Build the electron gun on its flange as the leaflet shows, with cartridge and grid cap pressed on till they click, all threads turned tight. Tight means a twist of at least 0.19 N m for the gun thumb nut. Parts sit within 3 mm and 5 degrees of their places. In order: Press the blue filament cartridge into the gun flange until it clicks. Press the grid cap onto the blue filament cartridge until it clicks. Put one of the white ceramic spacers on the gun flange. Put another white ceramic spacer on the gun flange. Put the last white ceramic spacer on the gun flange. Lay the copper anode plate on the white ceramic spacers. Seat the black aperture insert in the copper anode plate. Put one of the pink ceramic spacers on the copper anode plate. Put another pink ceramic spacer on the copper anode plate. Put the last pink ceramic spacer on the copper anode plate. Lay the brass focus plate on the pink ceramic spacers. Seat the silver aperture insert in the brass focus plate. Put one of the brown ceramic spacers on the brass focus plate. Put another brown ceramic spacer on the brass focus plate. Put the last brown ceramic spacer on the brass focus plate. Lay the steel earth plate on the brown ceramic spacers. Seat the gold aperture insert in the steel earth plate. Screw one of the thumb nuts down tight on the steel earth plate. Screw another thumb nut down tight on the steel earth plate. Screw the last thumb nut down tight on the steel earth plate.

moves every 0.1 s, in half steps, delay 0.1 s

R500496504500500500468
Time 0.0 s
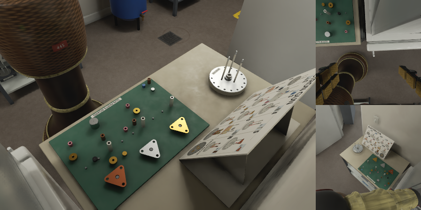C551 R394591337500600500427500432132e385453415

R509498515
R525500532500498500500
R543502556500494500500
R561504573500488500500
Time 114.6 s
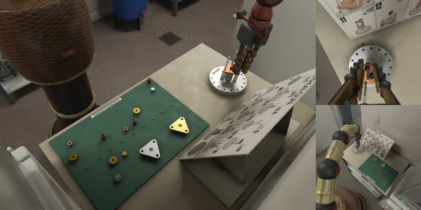C551 R579640409500600500409500457020e490517430

R496450500500500498506
R496422500
R490412499
R479420490
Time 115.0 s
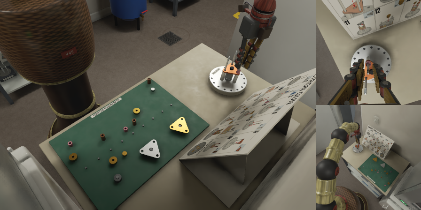C551 R579632409501600500409501457020e488510430

R460444479500502502500
R433478464500508502500
R414500453500512502500
R403514448500516502500
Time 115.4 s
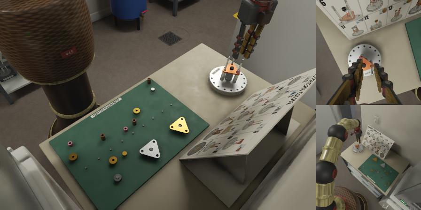C551 R568621403500600500408500461026e479495427

R403516450500518500500
R403518450500520500500
R405518450500520500500
R403520450500520502500
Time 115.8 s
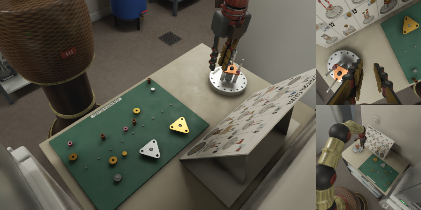C551 R548625391501600500403501474026e470488420

R403520450500518502500
R405520448500518502500
R405518448500520502500
R403520450498520500500
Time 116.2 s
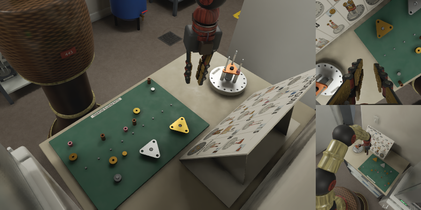C551 R528630380500600501401500488026e462484413

R403518450498518500500
R403520450500518502500
R405520448500518502500
R405520448498520500500
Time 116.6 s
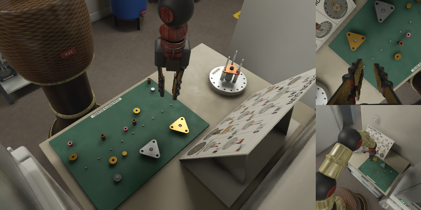C551 R510635370501600501400501501026e455483407

R405518450498520500500
R403520450500516502500
R407520452500514502500
R426530460498510500500
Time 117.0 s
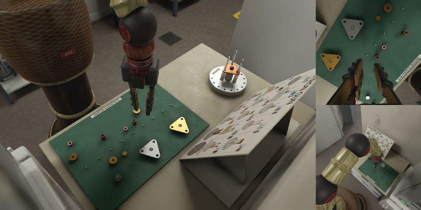C551 R487640357501600501401500516026e444483396

R447538473498506500500
R471538487
R490528497
R498514502
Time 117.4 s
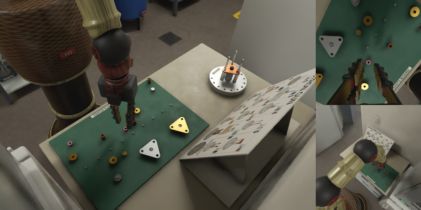C551 R477648352501600501402501520026e443489391

R498500502
hold
hold
R498516500
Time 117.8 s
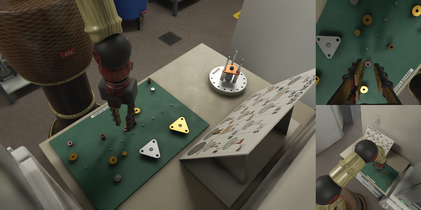C551 R477650352500600500402500520026e443489391

R500532500
R498534502
R500522500
R498510502
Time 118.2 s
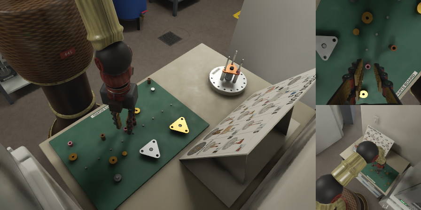C551 R477656352500600500402500520026e445494389

hold
hold
R498496500500500500474
hold
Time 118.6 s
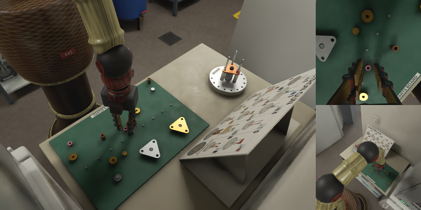C551 R477657352500600500402500520026e445494389

hold
hold
hold
hold
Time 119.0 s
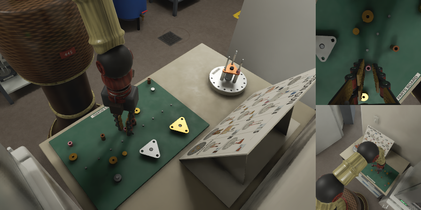C551 R478657352500600500402500520012e445494389

hold
hold
hold
hold
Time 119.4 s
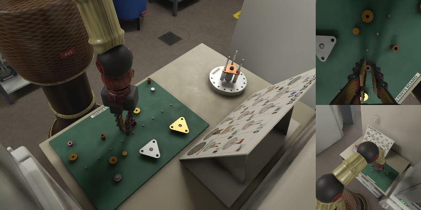C551 R478657352500600500402500520011e445494389

hold
hold
R496474500
R500448502
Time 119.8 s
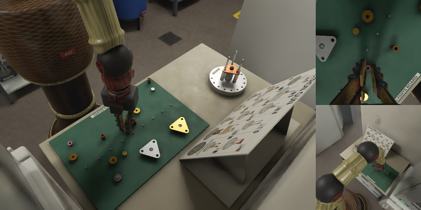C551 R477657352500600500402500520010e445493389

R517432513
R535432529500498502500
R558444541500496502500
R575460552502494500500
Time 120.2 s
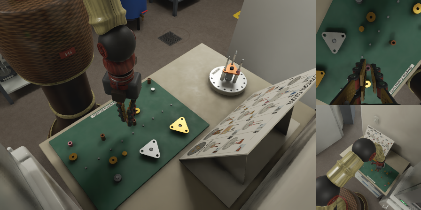C551 R481645355500600499402500520010e444485395

R583470557502492500500
R584474559502492500500
R582474559500492498500
R579472557500492498500
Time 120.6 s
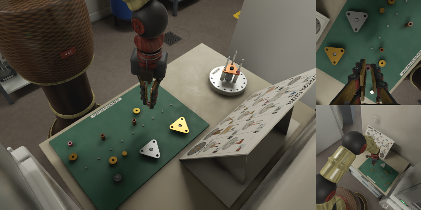C551 R499638367499600500401499515010e452482405

R581472557502492498500
R582474559502492498500
R584474559502492500500
R583474557502490500500
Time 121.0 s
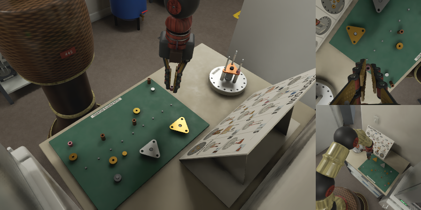C551 R520632382500600499400500508010e461482416

R581474557502492498500
R581474557500492498500
R581472557500492498500
R582472559502492498500
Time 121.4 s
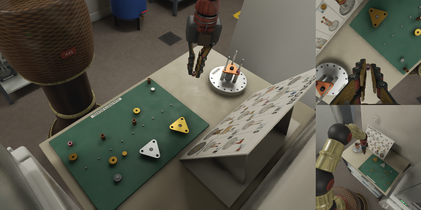C551 R539627394499600499400499501010e469485424

R582472559502492498500
R581474557500492498500
R581472557500492498500
R579474557502492500500
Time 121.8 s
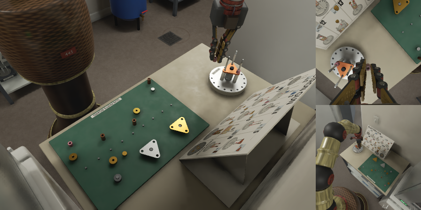C551 R555622406500600499400500496010e474488429

R571476552502494500500
R560482545500496498500
R545496534
R528514522
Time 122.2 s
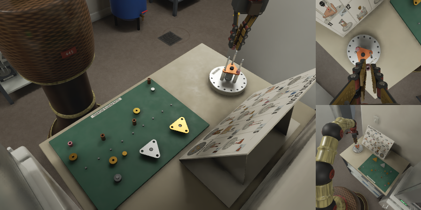C551 R571618417499600500400499491010e482495435

R513524511
R502522504
R498510500
hold
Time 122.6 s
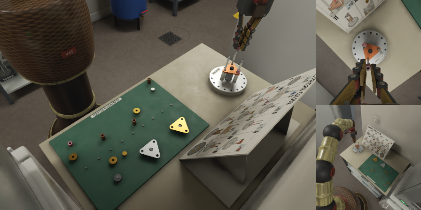C551 R576623420499600500400499491010e485500437

hold
hold
R496500500500498500500
R496502500
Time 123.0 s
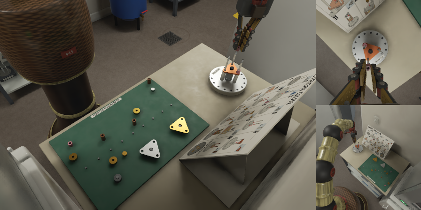C551 R576623420500600500400500491010e485501437

R496504500
R496504500
R496506500
R496510500
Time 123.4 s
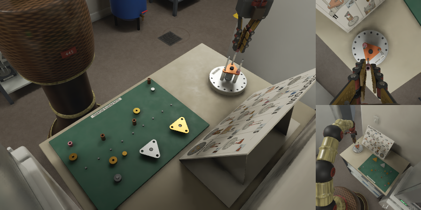C551 R576624420500600500400500490010e486502437

hold
hold
hold
R496514500
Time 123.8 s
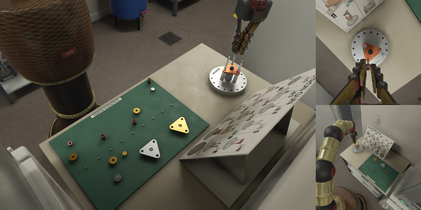C551 R576626420499600500400499490010e486502436

R496538498
R496556498
R498554498
R496540500
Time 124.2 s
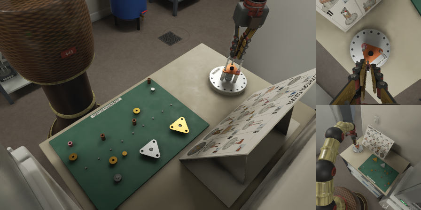C551 R576636420499600500400499490010e489510436

R496524500
R496508500
hold
hold
